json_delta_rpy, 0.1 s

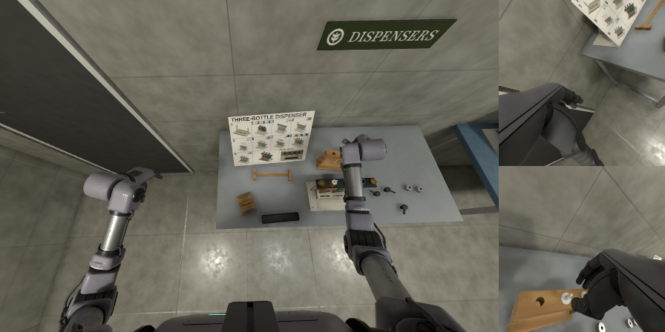R 562 -495 212, 4 -3 -100, 76 -64 5, 24, tips 15 28 124, 22 67 125, 5 66 125, -11 40 66, -27 38 59. L 394 404 240, -22 22 -95, -92 26 28, 96, tips 15 12 123, 26 -105 124, 5 -106 125, -16 -106 122, -40 -102 103. Base. Camera 216 -2 917, 36 -1 -93, -3 -100 0

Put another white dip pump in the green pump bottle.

{"right": {"position": {"x": 1.1, "y": -0.4, "z": -3.8}}}
